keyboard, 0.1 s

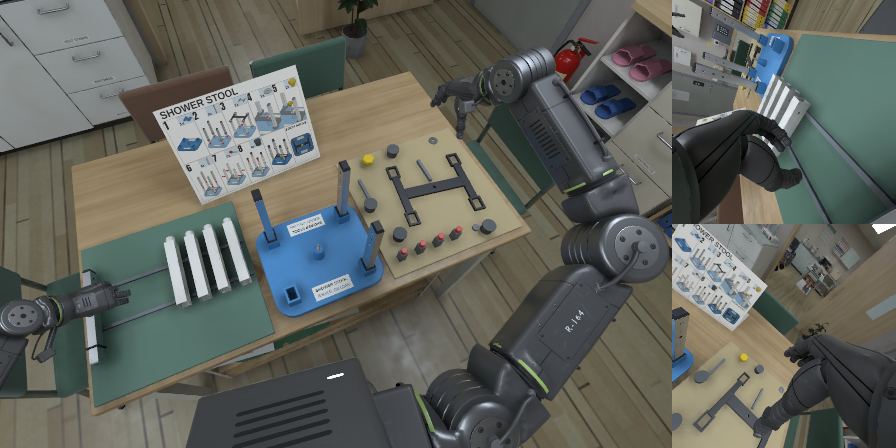R 246 533 540, 0 100 0, -39 0 92, 81, tips 13 -10 103, 18 89 104, 3 90 105, -11 90 102, -24 88 86. L -517 816 220, -21 92 34, -92 -7 -39, 31, tips 13 -17 104, 20 -61 105, 6 -61 105, -8 -34 56, -18 -33 50. Base. Camera 1683, 2 88 47, 100 -2 0

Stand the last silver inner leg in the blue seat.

L> a18 f8 s6 l1 x1
